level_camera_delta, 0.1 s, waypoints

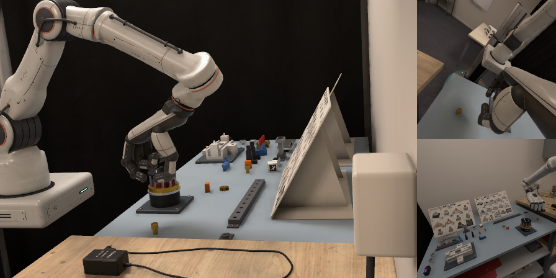R -167 313 1142, -5 100 3, -89 -6 45, 8, tips 25 45 155, 25 88 156, 9 61 106, -14 57 94, -30 56 85. Base. Camera 424, -2 19 98, 100 9 0

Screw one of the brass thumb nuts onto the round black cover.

R498542464498499499499t500500500i500500501m500500499l500500500 B500500500
